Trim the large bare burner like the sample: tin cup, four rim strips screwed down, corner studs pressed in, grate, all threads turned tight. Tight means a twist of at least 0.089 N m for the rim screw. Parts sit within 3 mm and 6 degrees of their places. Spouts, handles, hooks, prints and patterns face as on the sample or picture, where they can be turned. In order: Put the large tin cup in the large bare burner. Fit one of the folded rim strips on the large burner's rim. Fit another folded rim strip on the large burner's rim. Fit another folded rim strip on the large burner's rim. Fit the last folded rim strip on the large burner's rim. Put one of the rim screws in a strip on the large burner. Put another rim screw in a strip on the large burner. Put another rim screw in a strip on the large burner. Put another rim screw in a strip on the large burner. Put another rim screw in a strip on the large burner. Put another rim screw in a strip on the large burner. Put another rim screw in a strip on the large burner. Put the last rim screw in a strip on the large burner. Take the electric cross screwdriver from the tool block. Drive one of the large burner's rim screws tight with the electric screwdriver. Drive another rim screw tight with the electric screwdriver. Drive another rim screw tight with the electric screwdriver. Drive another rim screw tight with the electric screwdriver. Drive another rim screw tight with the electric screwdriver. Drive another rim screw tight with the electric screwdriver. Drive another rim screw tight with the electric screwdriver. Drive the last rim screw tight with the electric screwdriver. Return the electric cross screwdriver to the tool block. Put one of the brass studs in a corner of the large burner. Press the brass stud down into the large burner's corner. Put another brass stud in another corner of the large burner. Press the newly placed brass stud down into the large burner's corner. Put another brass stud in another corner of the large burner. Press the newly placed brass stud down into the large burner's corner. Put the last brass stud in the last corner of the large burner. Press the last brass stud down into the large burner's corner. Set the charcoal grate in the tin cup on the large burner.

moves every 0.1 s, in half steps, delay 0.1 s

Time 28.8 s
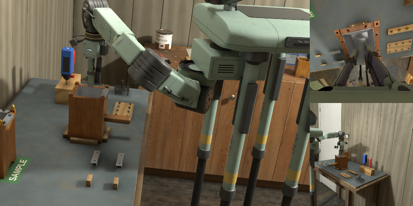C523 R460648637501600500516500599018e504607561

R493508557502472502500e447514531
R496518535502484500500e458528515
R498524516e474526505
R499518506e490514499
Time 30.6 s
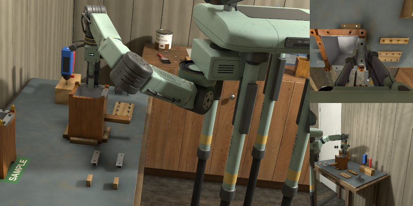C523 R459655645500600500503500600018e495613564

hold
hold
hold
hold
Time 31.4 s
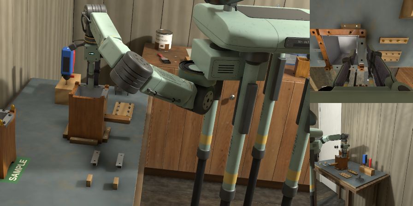C523 R459653645500600500503500600030e496612565

R510462481500488500503
R519474461500478500500
R529492446500470500500
R534498437500464500500
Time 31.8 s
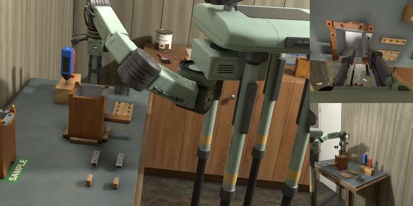C523 R463647637500600500488499599033e504610560

R534500435500462500500
R532500435498464498500e564506462
R534500435498464498500
R534502437500464500500
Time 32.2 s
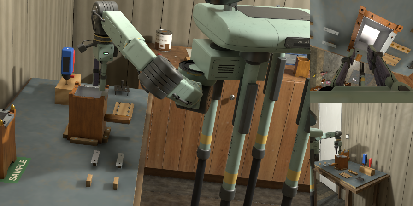C523 R470647623500600500461500592033e519611551

R534502435500462500500
R532502437500464498500
R530506438500464498500
R529516442500462498500
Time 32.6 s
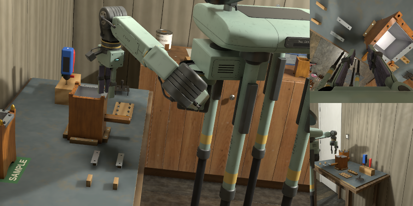C523 R477648610500600501437499578033e536613545

R528526448498462500500
R524536455498464500500
R523548459500464498500
R519556461500464498500e551528487
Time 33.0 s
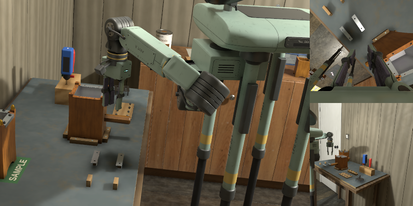C523 R483656600500600500418500558033e550616543

R518558463500464500500
R518558463500464500500
R520558463500464500500
R520560465500462500500
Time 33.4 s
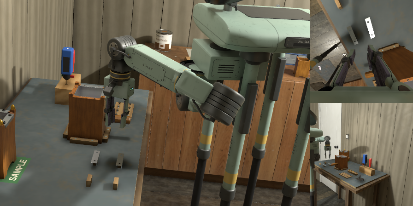C523 R487668592500600501406500534033e561622541

R520560465498462500500
R518556465498464500500
R514550470500468500500
R512540480500478500500
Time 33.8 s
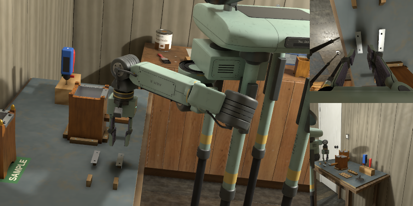C523 R491681585500600500400500508033e570625542

R507530489
R501516496
hold
R500500500
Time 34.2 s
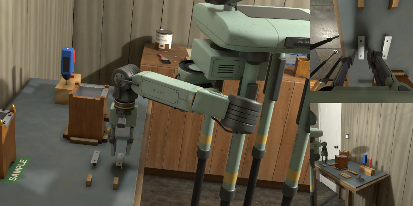C523 R491685583500600500400500504033e572627542

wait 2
R500508500
R500516500
R500524500
R500528500
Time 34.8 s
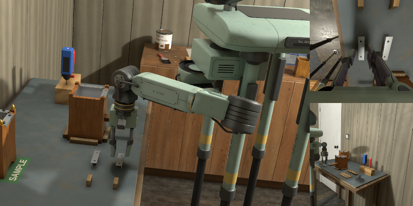C523 R491687583500600500400500504033e572628542

R500526500e499520494
R500518500e499516496
hold
R500502500
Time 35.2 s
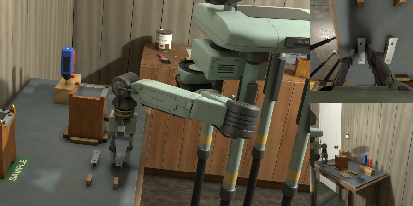C523 R491692583500600500400500504033e572631541

R500500500500500500480
hold
hold
hold
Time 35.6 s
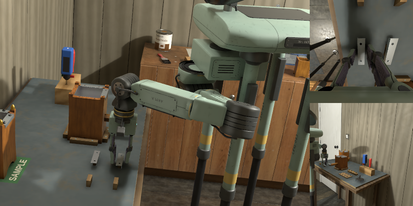C523 R491692583500600500400500504025e571631541

hold
hold
hold
R500500500500500500494
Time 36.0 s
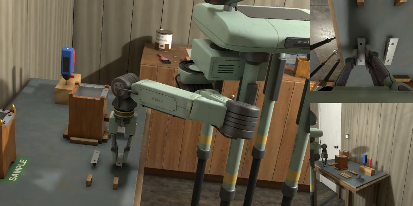C523 R491692583500600500400500504018e572631541

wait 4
R500486500
R498474502500502500500
R495466505500508500500
R493464509500518500500
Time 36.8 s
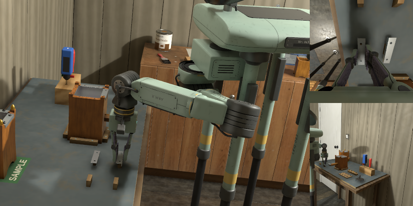C523 R491688583500600500400500505018e571629541

R491468509500528500500
R487472512500534500500
R486472514500536500500
R486470516500536500500
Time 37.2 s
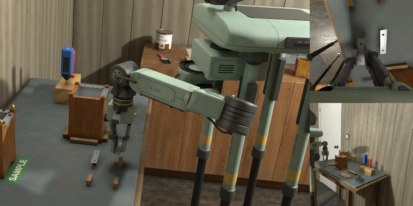C523 R489682586500600500403500526018e566627541

R486470516500538500500
R488472514500538500500
R486470514500538500500
R486470516500538500500
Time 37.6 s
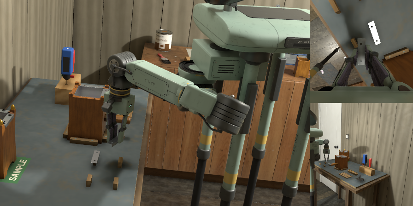C523 R486675589500600500414500552018e560627540

R484470516500538500500
R486470514500536500500
R486470516500538500500e476476505
R486470516500538500500e481468508
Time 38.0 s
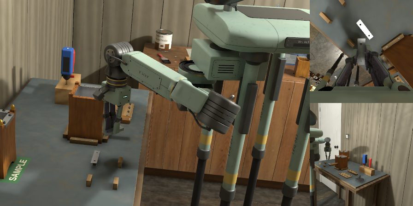C523 R483668592500600500432500573018e554625540

R486470516500538500500
R486470514500538500500
R486470514500536500500
R486470516500536500500
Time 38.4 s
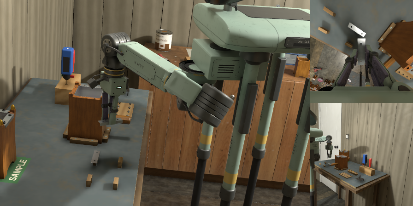C523 R480662595499600500456500590018e548622541

R486470516500538500500e470488506
R486470514500538500500e481470512
R486472514500536500500e481472512
R486474516500538500500
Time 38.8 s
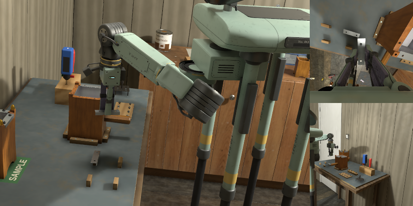C523 R477655599500600500482500598018e543618542

R484478516500538500500
R482480518500536500500
R482482520500536500500
R480484521500538500500
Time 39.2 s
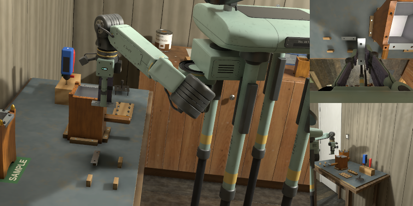C523 R473650602500600500510500599018e534618543

R478488521500538500500e461496511
R477490523500538500500e476476515
R477492525500536500500e476478515
R477496527500536500500
